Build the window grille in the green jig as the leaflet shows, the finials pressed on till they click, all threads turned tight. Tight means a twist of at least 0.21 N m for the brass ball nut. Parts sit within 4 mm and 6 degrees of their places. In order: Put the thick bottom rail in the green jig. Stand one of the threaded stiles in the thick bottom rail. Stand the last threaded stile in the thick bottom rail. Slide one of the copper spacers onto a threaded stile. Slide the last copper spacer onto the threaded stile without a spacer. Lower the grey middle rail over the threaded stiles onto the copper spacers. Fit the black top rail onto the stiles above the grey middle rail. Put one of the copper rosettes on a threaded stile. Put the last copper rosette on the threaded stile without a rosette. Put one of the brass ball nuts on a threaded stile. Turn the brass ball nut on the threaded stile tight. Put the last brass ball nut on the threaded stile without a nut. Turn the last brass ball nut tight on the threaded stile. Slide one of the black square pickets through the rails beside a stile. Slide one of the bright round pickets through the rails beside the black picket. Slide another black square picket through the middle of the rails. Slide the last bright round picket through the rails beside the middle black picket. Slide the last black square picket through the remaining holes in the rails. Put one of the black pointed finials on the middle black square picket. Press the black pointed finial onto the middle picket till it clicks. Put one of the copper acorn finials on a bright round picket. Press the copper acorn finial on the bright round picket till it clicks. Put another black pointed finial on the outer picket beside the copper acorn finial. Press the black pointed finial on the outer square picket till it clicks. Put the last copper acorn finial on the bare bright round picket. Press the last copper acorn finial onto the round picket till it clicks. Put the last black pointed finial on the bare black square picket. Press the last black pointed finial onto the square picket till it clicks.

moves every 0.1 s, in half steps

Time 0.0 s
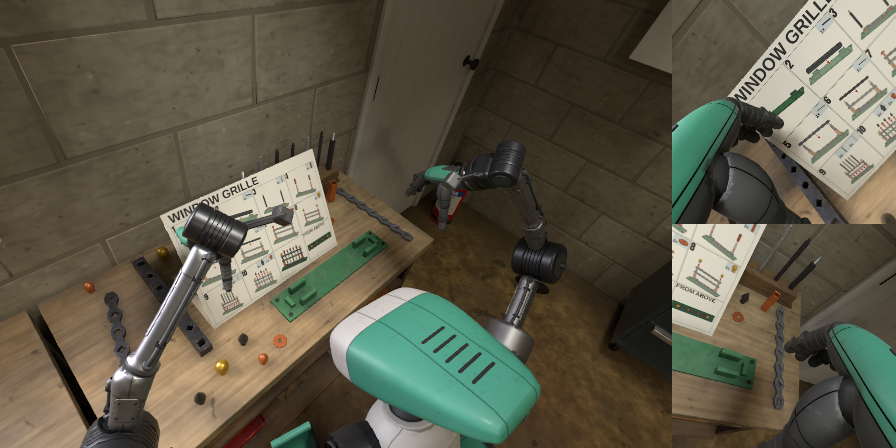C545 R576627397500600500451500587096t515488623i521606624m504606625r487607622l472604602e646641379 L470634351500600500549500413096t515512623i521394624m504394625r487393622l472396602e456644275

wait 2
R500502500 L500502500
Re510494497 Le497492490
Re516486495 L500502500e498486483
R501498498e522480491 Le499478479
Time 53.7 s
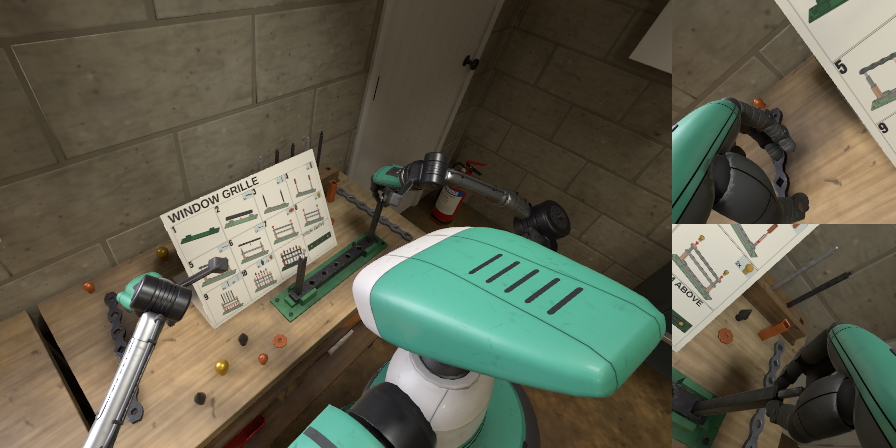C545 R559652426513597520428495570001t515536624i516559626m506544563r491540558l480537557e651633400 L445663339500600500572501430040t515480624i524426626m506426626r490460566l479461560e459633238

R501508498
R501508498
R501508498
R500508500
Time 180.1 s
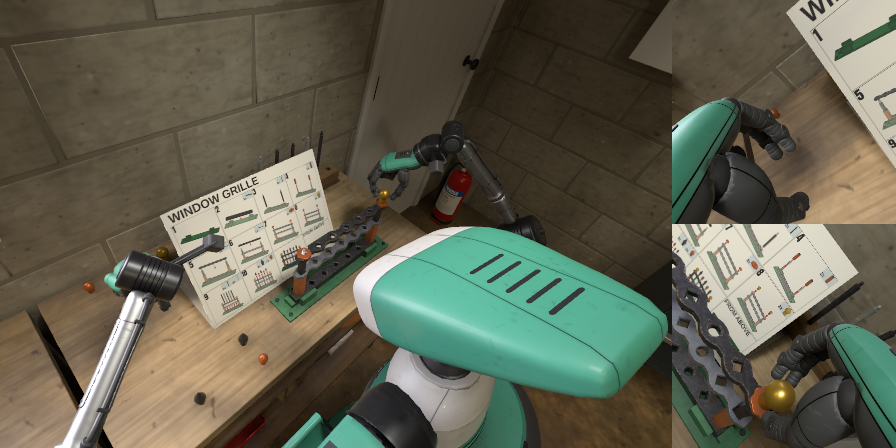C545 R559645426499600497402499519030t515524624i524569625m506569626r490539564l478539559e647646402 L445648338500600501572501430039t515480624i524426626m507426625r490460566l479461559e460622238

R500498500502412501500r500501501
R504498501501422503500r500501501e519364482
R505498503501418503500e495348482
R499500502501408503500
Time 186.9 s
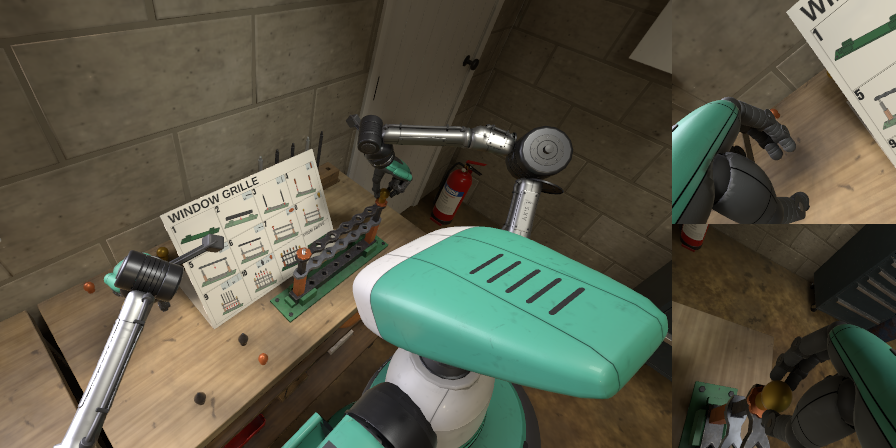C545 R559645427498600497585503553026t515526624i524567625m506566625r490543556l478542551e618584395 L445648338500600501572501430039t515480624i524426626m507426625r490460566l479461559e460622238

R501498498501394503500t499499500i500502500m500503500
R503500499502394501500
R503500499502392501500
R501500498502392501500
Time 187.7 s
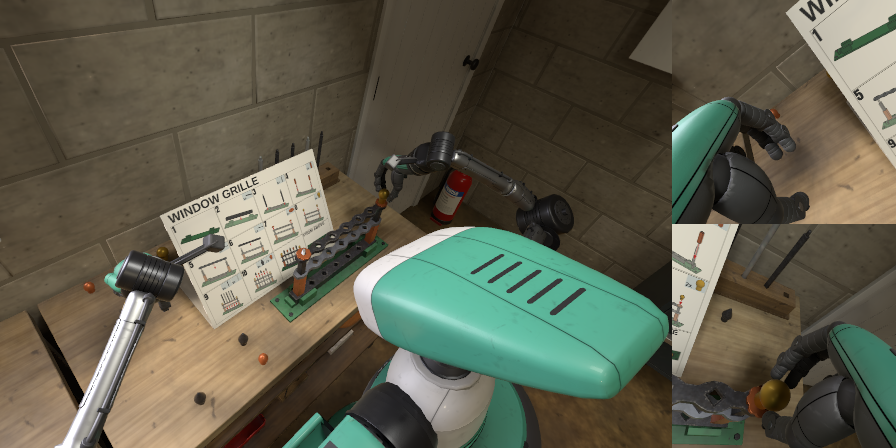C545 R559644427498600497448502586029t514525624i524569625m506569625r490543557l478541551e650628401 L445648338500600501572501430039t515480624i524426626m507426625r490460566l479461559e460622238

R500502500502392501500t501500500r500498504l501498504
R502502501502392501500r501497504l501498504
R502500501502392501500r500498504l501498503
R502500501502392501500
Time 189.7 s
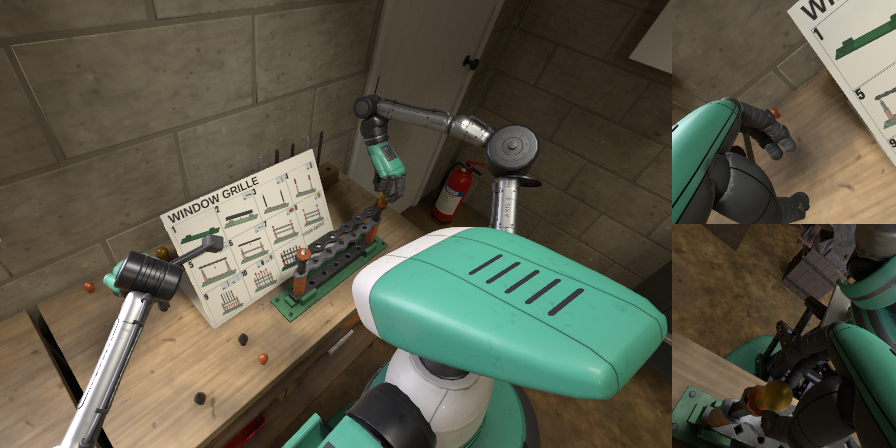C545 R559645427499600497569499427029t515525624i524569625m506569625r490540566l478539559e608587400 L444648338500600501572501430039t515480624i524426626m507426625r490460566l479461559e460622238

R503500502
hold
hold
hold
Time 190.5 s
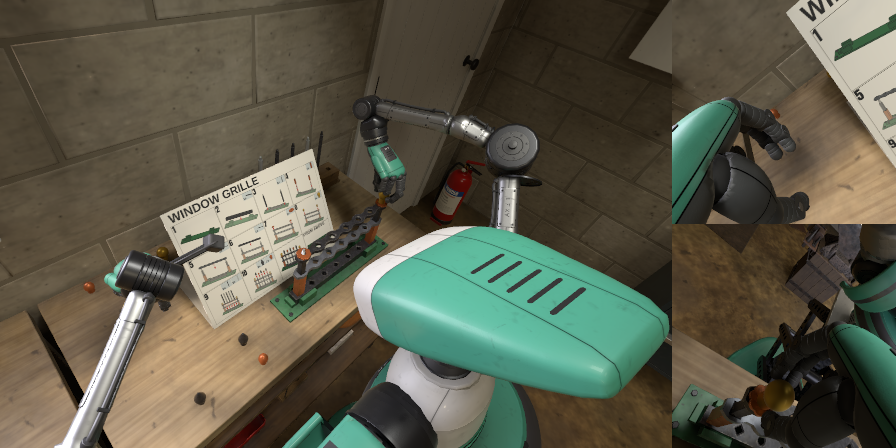C545 R559645427499600498569499428029t515525624i524569625m506569625r490540566l478539559e607587400 L445648338500600501572501430039t515480624i524426626m507426625r490460566l479461559e460622238

hold
R501498498500544500500t500502500i500498500m500499500e527526518
R501498498500586500500t500504500i500495500m500496500e554548531
R504500501498606499500t500504500
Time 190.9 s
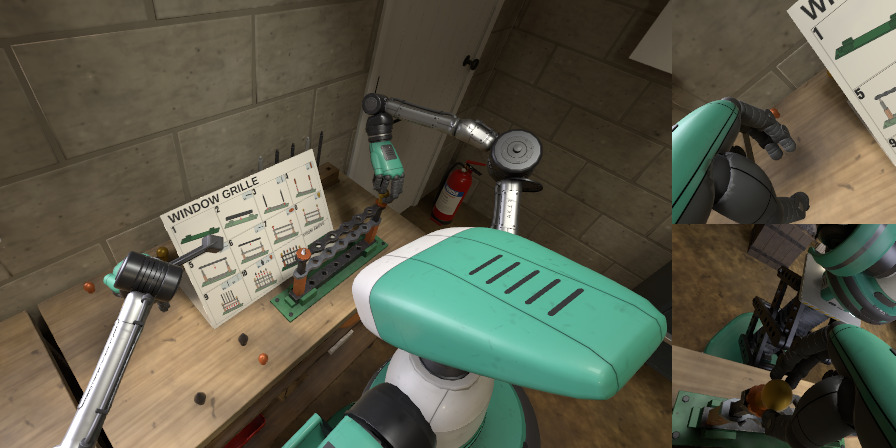C545 R559645427498600498536499407026t515526625i524567626m506567625r490540566l478539559e612592403 L445648338500600501572501430039t515480624i524426626m507426625r490460566l479461559e460622238

R504498501498608499500t500504499i499498499m500499500e572528504
R502498497498608499500t502514496i499495498m500496498r500500498l501500498e585536499
R502498497498608499500t503523492i498491497m500491496r500500497e598552498
R503498499498608499500t503524492i498489497m500489495l501501497e603568494
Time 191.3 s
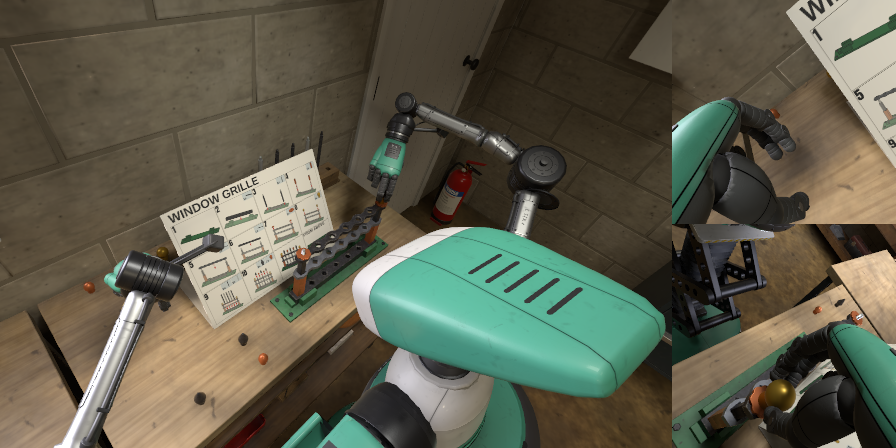C545 R559645427499600498460498408022t515530624i524566625m506567625r490540564l479539557e629599403 L445648338500600501572501430039t515480624i524426626m507426625r490460566l479461559e460623238

R503496499498608499500t503523492i498488497m500488495r500500497e602580488
R502496497499604497500r500500497l501500498
R502496497499600497500l500500498
R502496497499594497500r500500497l500500498
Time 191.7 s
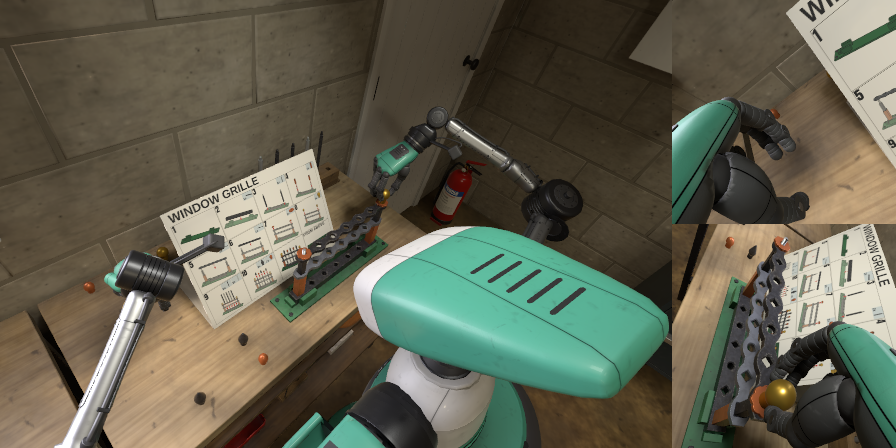C545 R560645427499600498413498451021t515530624i524565625m507567624r490540561l479540555e648617400 L445648338500600501572501430039t515480624i524426626m507426625r490460566l479461559e460622238

R498496499498588499500e505664518
R496496499500588500500t503522493r500501497l500501498e482650517
R500496500499598497500
R504496498499606497500t503520493i499491497m499490496l500501498
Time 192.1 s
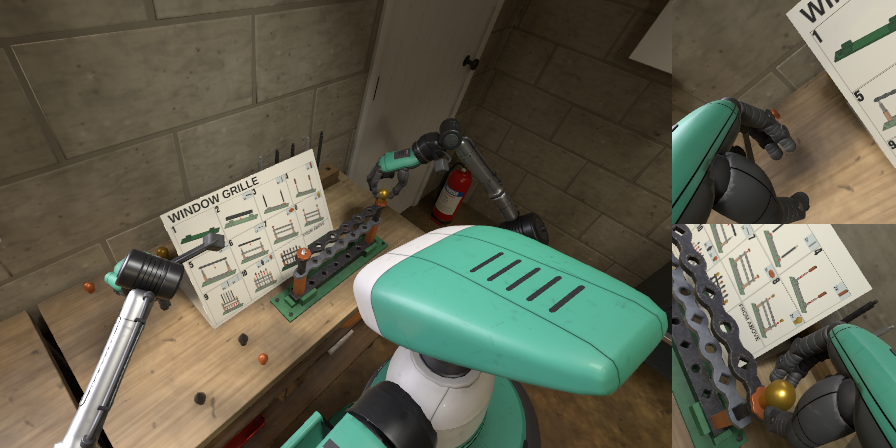C545 R559645426499600497403499524021t515530624i524565625m507566624r490541558l478541552e648645402 L445648338500600501572501430039t515480624i524426626m507426625r490460566l479461559e460622238

R504496498499608497500t502519494m499490497r500501499
R501496498499608497500i499492497m499491497l500501499
R500496500499610497500t502518494r500501499
R500494500499610497500r499501499
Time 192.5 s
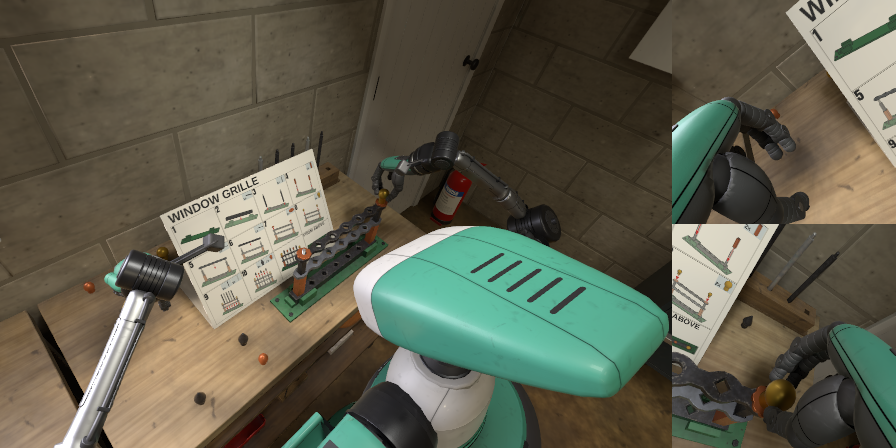C545 R559646426498600497447502585021t515530624i524565625m506566625r490542557l478542551e650637402 L445648338500600501572501430039t515480624i524426626m507426625r490460566l479461559e460622238

R500494500499608497500t502520494i498491498m500490497r499501499e487316479
R500494500501608498500t503522493i498489497m500489496
R498494499500608500500
R500494500500608500500t502520493i498490497
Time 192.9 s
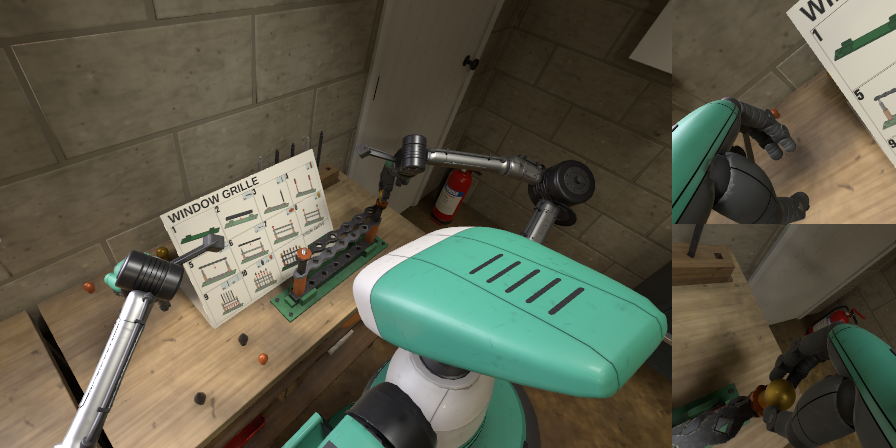C545 R559646426498600497522503597021t515530624i524565625m506566625r490542556l478542551e642602397 L445648338500600501572501430039t515480624i524426626m507426625r490460566l479461559e460622238

R500496500498608499500t502518494i498491497m500490496
R500496500499608497500t502517495i498492498m500491497
R500496500499608497500
R500496500499606497500t502516495
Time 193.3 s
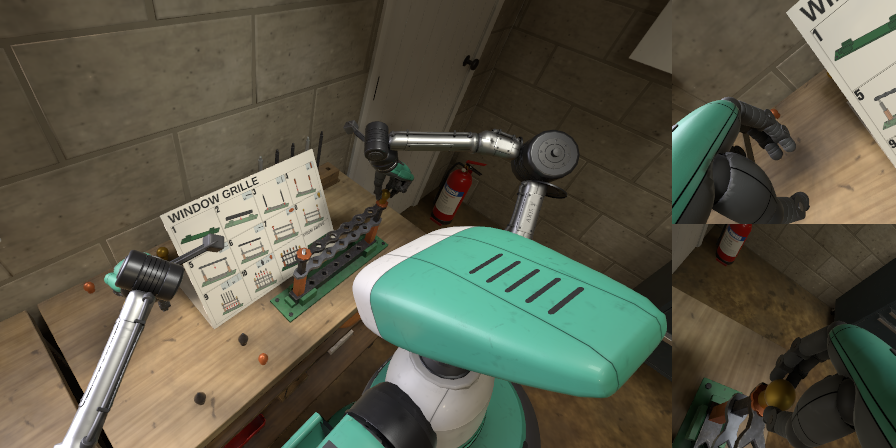C545 R559646426499600497585503553021t515529624i524565625m506567625r490542556l478542551e622585395 L445648338500600501572501430039t515480624i524426626m507426625r490460566l479461559e460622238

R500496500498606499500i499492498
R502496501500594500500t502515496i499493498m500492497
R502496501501556498500t502514496
hold
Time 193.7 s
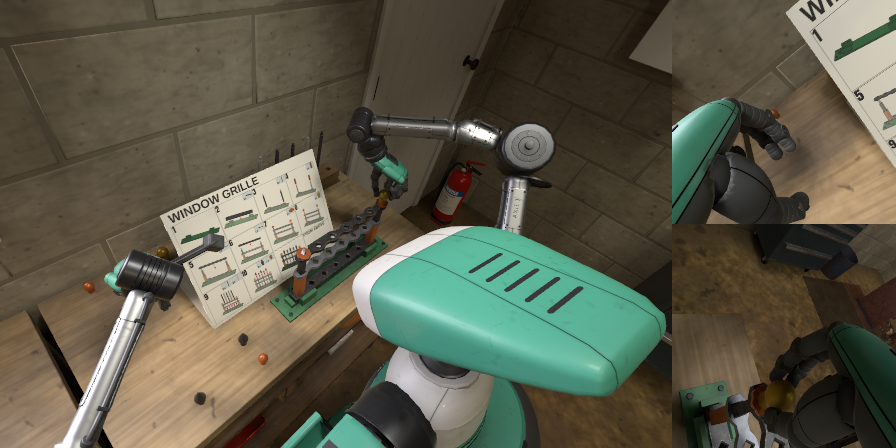C545 R559646427499600498600501503022t514529624i524565625m506567625r490542556l478542551e610583396 L445648338500600501572501430039t515480624i524426626m507426625r490460566l479461559e460622238

R501496498500502500500t503513496i499494498
hold
R501496498499488502500t502509498i499496499m500495498
R501496498501448503500t501502500i500499500m500499500
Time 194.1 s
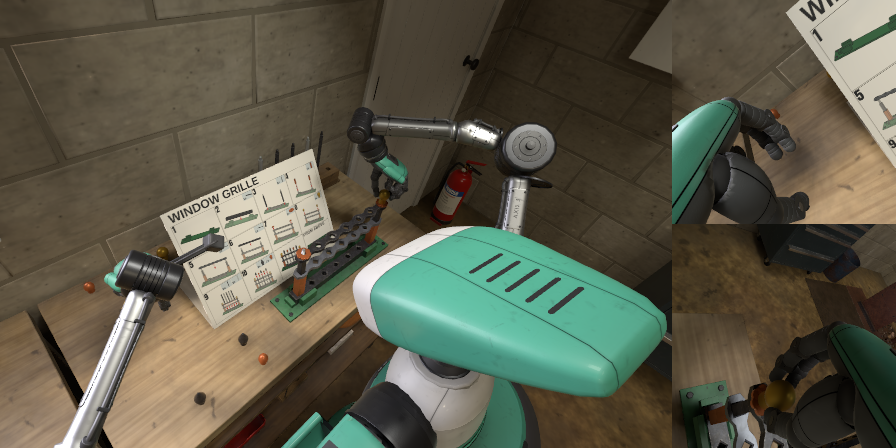C545 R559646427498600497600502510022t515529624i524565625m506567625r490542556l478542551e610583396 L445648338500600501572501430039t515480624i524426626m507426625r490460566l479461559e460622238

R501496498502412501500t500499500i500501500m500501500
R502496497502396501500i500502500m500502500e572518500
R502496497502392501500t498499500i500502500m500502500
R501498498501392503500t499498500i500502500m500503500
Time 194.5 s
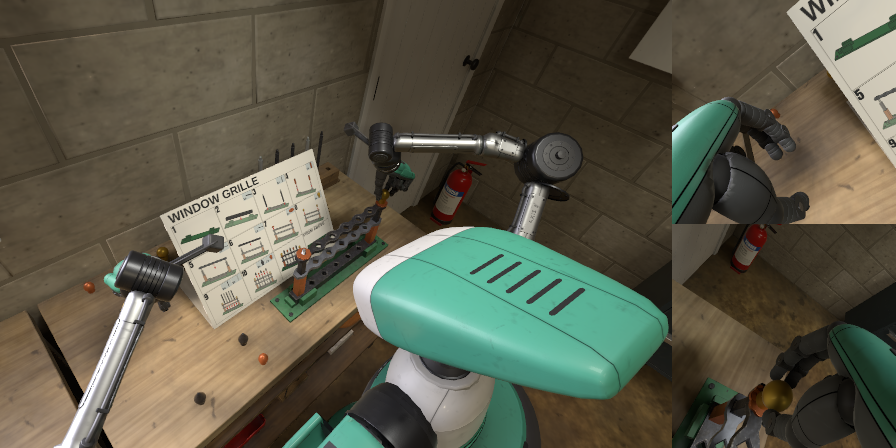C545 R559645426498600498566503575027t515526625i525568625m506569625r490542556l478542551e624586395 L445648338500600501572501430039t515480624i524426626m507426625r490460566l479461559e460622238

R501500498502392501500t499497500i500503500m500503500
R503500499502392501500m500501500
R503500499502394501500t500498500r500499502l500499502
R501500498499394502500i499500500r500499504l500499503
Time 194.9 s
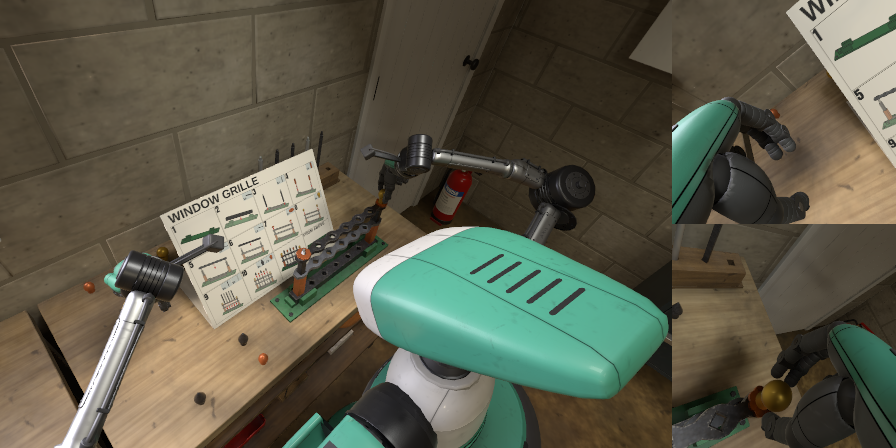C545 R559645426498600498494502600032t514524625i525571625m506571625r490542557l478542552e645605397 L445648338500600501572501430039t515480624i524426626m507426625r490460566l479461559e460622238

R501502498500392500500i499500500r501497505l501498505
R500502500502392501500r500499506l501499503
R502502501502392501500l501498504e489662517
R502502501499392502500r500501503
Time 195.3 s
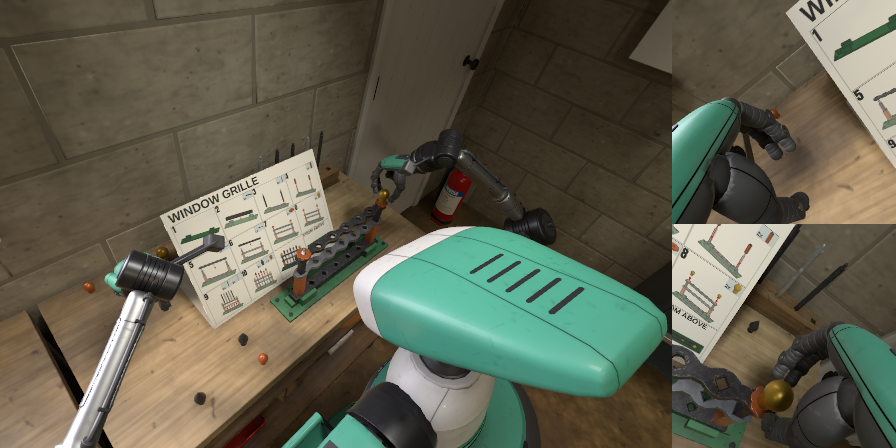C545 R559645426498600498425501567032t514523625i524570625m506570625r490540564l479539557e649640402 L445648338500600501572501430039t515480624i524426626m507426625r490460566l479461559e460622238

R502502501502404501500r500500502l500499503
R502498501502442501500r500500502
hold
R501500498500498500500
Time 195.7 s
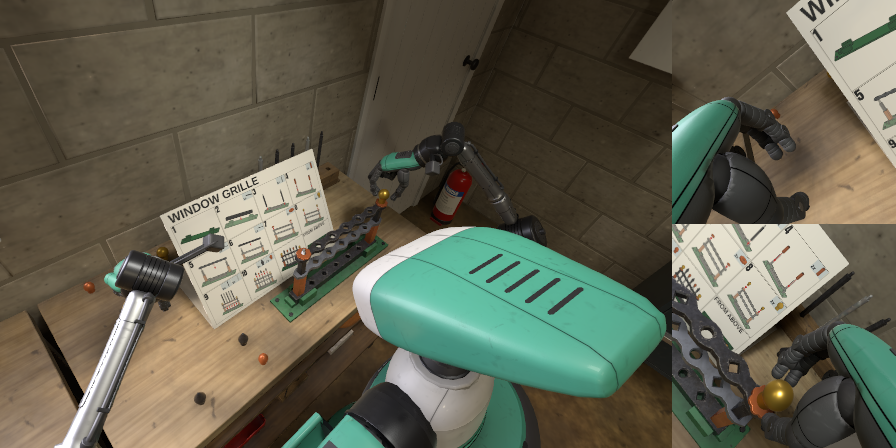C545 R559645426499600498407499537032t514523625i524570625m506570625r490540566l478539559e647647402 L445648338500600501572501430039t515480624i524426626m507426625r490460566l479461559e460622238

hold
hold
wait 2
R502500501
hold
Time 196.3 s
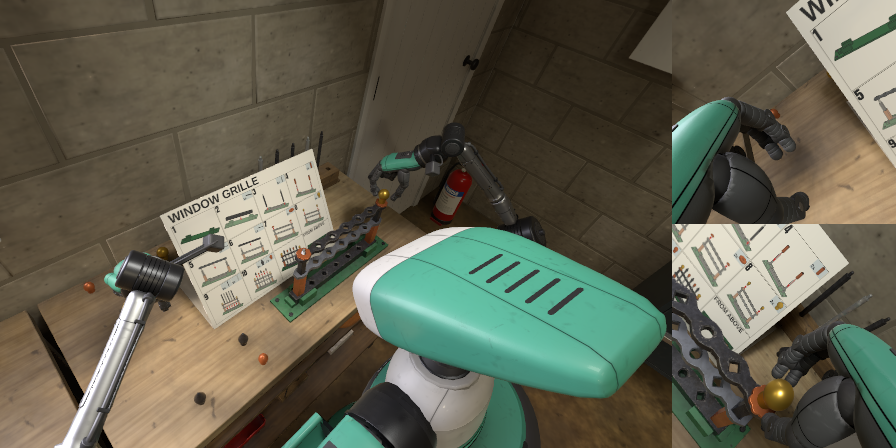C545 R560645426498600498407499537032t514523625i524570625m506570625r490540566l478539559e647648402 L445648338500600501572501430039t515480624i524426626m507426625r490460566l479461559e460622238

R502500501
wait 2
Rt501502500i500499500m500499500
R499498497t501506500i500494500m500495500
Ri500495500m500495500
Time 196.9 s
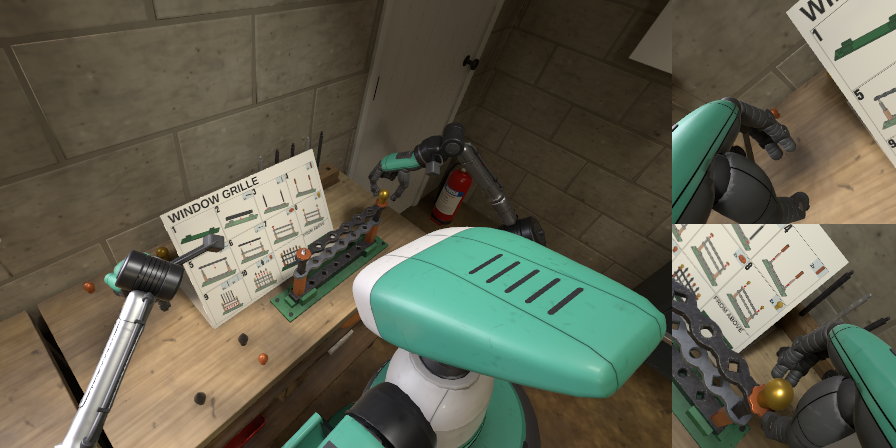C545 R560645426498600498407499537029t515525625i524569625m506569625r490540566l478539559e647648402 L445648338500600501572501430039t515480624i524426626m507426625r490460566l479461559e460622238

Rt500505500i500495500m500495500
Rt500502500i500499500m500499500
Rt501515496i499493498m500493497r500500499l501500499
Rt503529489i498486495m499487494r500500497l501500497
R500500500499502502500t504537483i497481493m499482491
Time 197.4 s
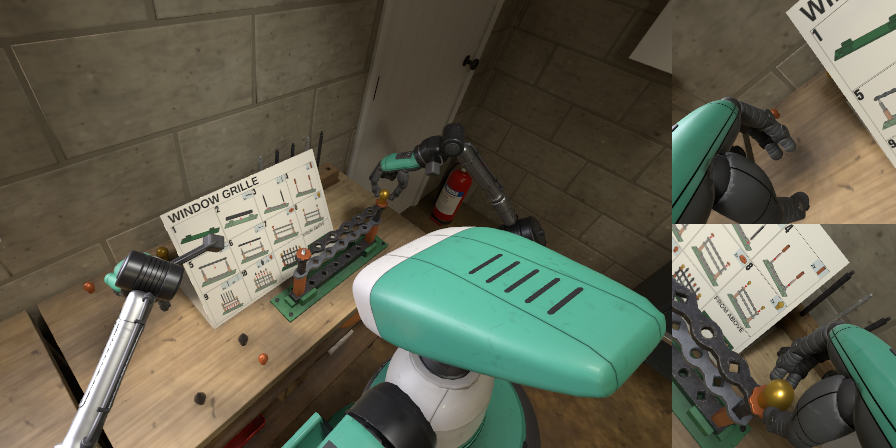C545 R560645426498600498407499537021t515530624i524566625m506566625r490540564l479539557e647648402 L445648338500600501572501430039t515480624i524426626m507426625r490460566l479461559e460622238

R500498500501516503500r500500497
R500496500502528501500t504535484i497481493m499482492r500500497l501501497
R501496498500522500500
Rr500500497
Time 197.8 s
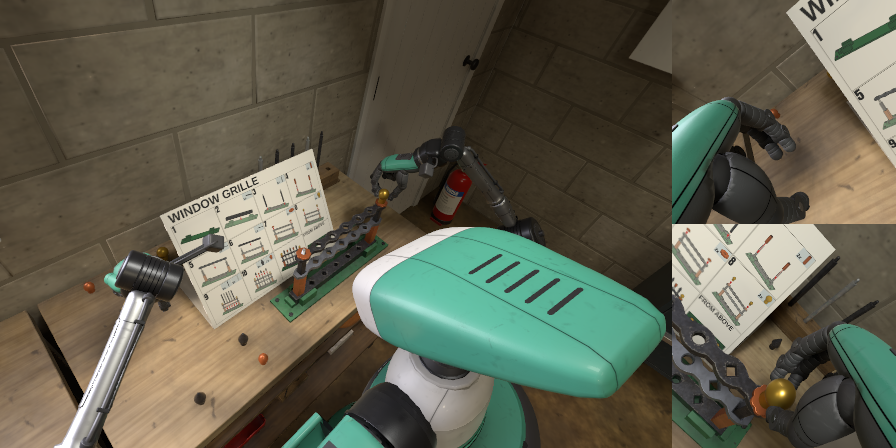C545 R559645426497600498413499549020t513531624i523566625m504565625r490540561l479540554e647649402 L445648338500600501572501430039t515480624i524426626m507426625r490460566l479461559e460622238

Rt507534484r500501497l500500498
hold
R500496500500502500500
R500496500500510500500i498480493m501482492r500501498l500501499
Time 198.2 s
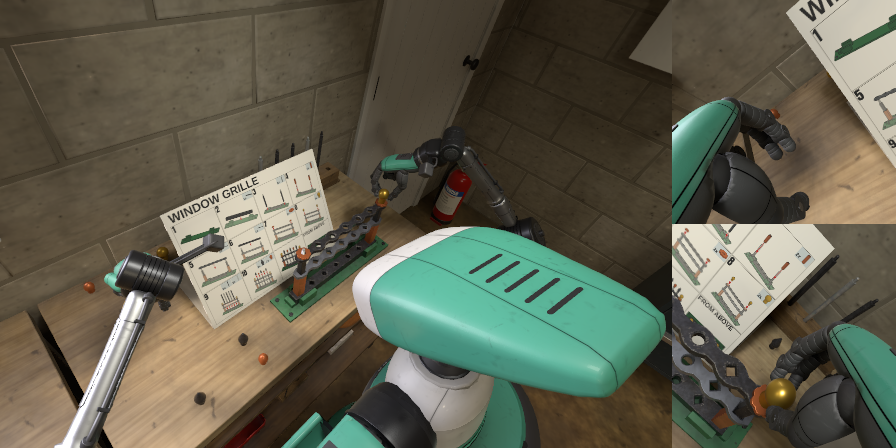C545 R559646426497600497414499550019t513531624i523566625m504565625r490541558l479540553e647649402 L445648338500600501572501430039t515480624i524426626m507426625r490460566l479461559e460622238

R501494498501520498500
R501494498501524498500
R499496497500522500500r499501499l500501499
R499496497500514500500
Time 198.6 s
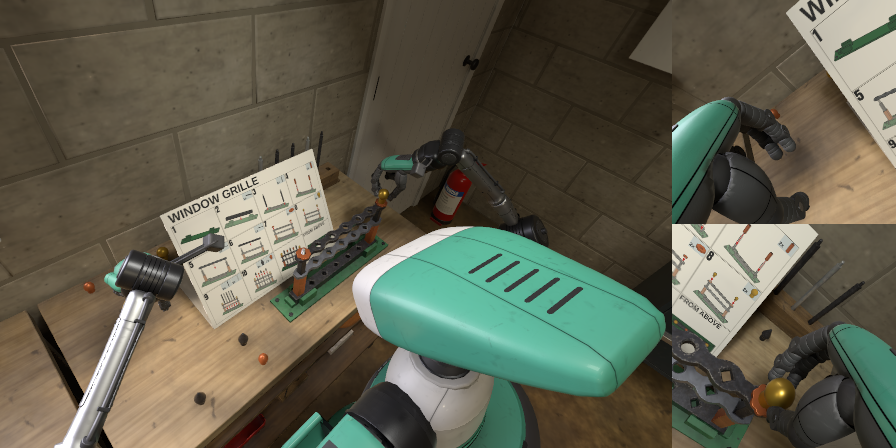C545 R559646426497600498422500563019t512531624i526565625m506566625r490542557l478541551e648646402 L445648338500600501572501430039t515480624i524426626m507426625r490460566l479461559e460622238

R501494498500506500500
hold
Rt509534484i495481493r500501499
hold
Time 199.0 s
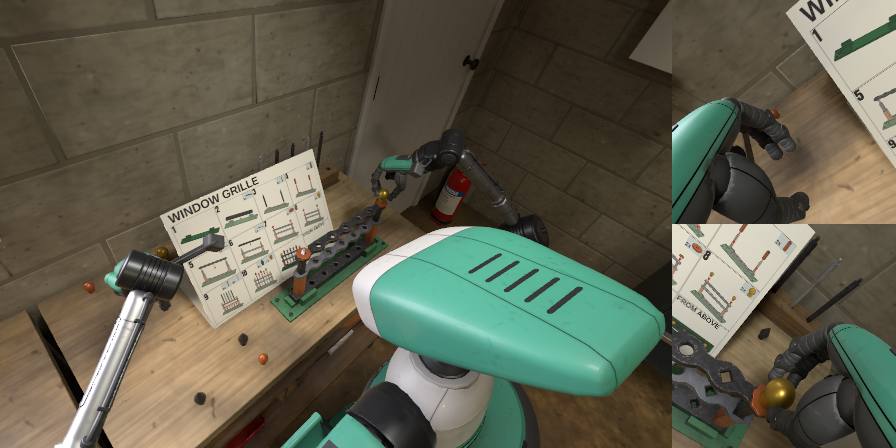C545 R559646426497600497423500564019t512531624i525565625m506566625r490543556l478542551e648646402 L445648338500600501572501430039t515480624i524426626m507426625r490460566l479461559e460622238

hold
hold
R501490498t510534484
hold
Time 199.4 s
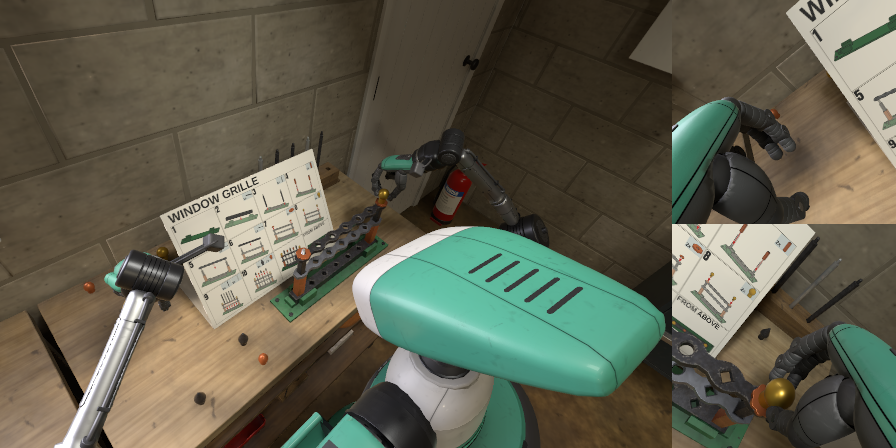C545 R559645426498600497423500563019t514531624i525565625m506565625r490543556l478542551e648646402 L445648338500600501572501430039t515480624i524426626m507426625r490460566l479461559e460622238

hold
R501494498500504500500
R501492498500512500500
R501492498500520500500
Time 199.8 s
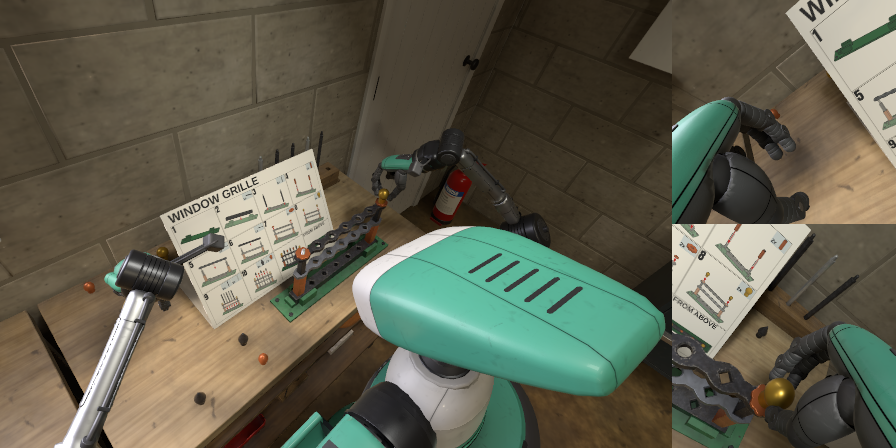C545 R559645426498600497426500567020t514531624i525565625m506565625r490543556l478542551e648645402 L445648338500600501572501430039t515480624i524426626m507426625r490460566l479461559e460622238

R501492498501524498500
R501492498501522498500
R501492498500514500500
hold
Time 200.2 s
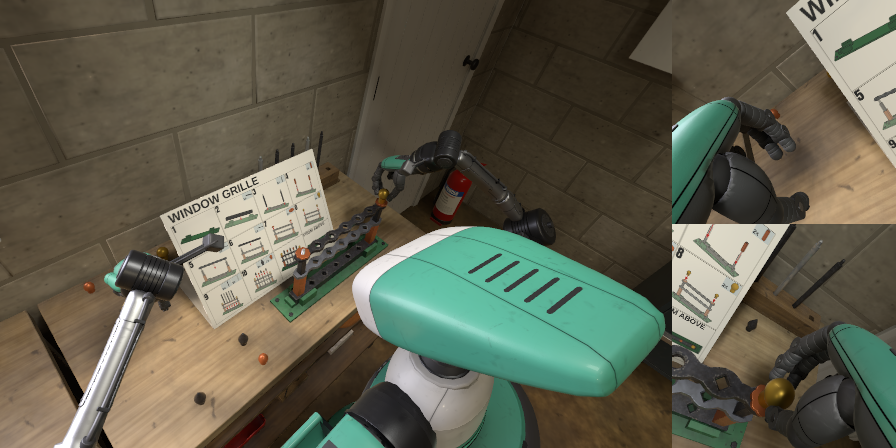C545 R559645426498600497435501576020t514531624i525565625m506565625r490543556l478542551e649641402 L445648338500600501572501430039t515480624i524426626m507426625r490460566l479461559e460622238

hold
R501494498502512501500
R501492498502520501500
R501492498501524498500
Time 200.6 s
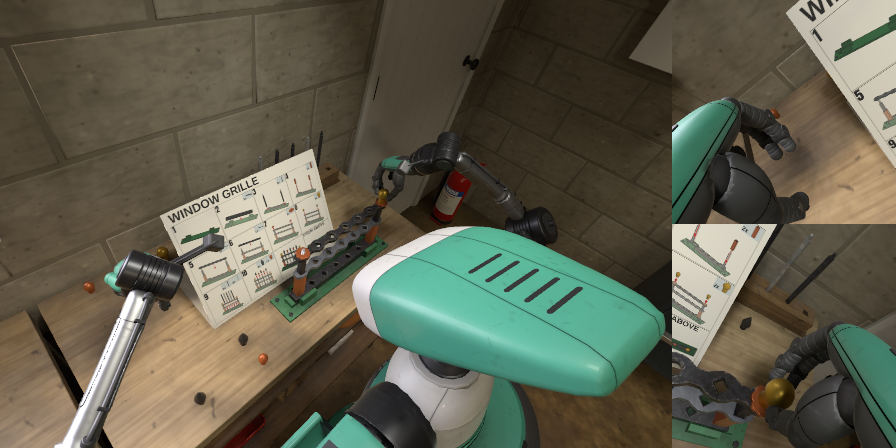C545 R559645426497600498441500581020t514531624i525565625m506565625r490543556l478542551e649639402 L445648338500600501572501430039t515480624i524426626m507426625r490460566l479461559e460622238

R501492498501522498500t510535484i496479492
R501492498500514500500
hold
hold
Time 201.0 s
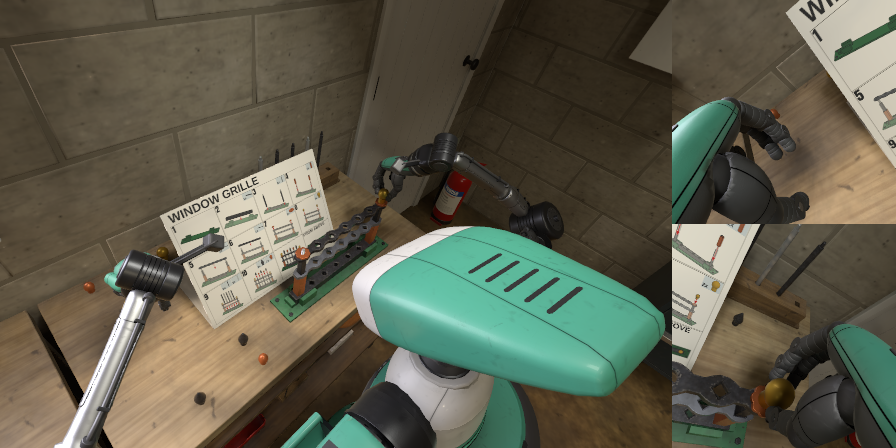C545 R559645426497600498448501585020t513531624i525565625m506565625r490543556l478542551e650635402 L445648338500600501572501430039t515480624i524426626m507426625r490460566l479461559e460622238

R501492498500512500500
R501492498500520500500
R501492498501516498500t511535484
hold
